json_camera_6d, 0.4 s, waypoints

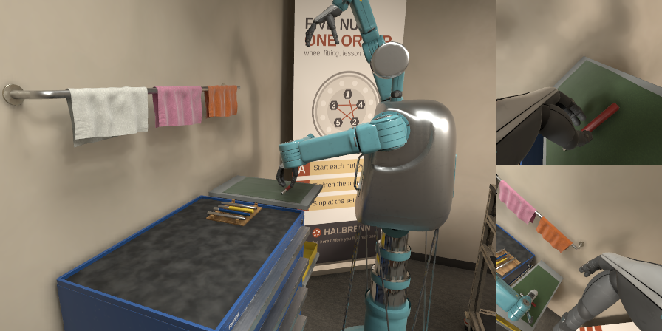R 296 -493 1301, 1 97 24, -89 -10 44, 96, tips 15 -12 123, 21 106 124, 4 106 125. L 180 84 1480, 1 97 25, 91 10 -40, 20, tips 15 -29 125, 21 -64 125, 4 -64 125. Base. Camera 1439, -1 -97 -24
{"right": {"position": [0.296, -0.493, 1.301], "rotation": [-0.456, 0.221, -0.862, -0.890, -0.103, 0.444], "gripper": 0.096, "thumb": [0.015, -0.012, 0.123], "index": [0.021, 0.106, 0.124], "middle": [0.004, 0.106, 0.125]}, "left": {"position": [0.180, 0.084, 1.480], "rotation": [0.415, -0.229, 0.880, 0.910, 0.099, -0.404], "gripper": 0.020, "thumb": [0.015, -0.029, 0.125], "index": [0.021, -0.064, 0.125], "middle": [0.004, -0.064, 0.125]}, "base": [0.000, 0.000, 0.000]}

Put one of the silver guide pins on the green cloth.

{"right": {"position": [0.296, -0.493, 1.301], "rotation": [-0.456, 0.221, -0.862, -0.890, -0.103, 0.444], "gripper": 0.096, "thumb": [0.015, -0.012, 0.123], "index": [0.021, 0.106, 0.124], "middle": [0.004, 0.106, 0.125]}, "left": {"position": [0.175, 0.052, 1.467], "rotation": [0.440, -0.226, 0.869, 0.898, 0.106, -0.428], "gripper": 0.020, "thumb": [0.015, -0.028, 0.124], "index": [0.021, -0.065, 0.126], "middle": [0.004, -0.064, 0.125]}, "base": [0.000, 0.000, 0.000]}
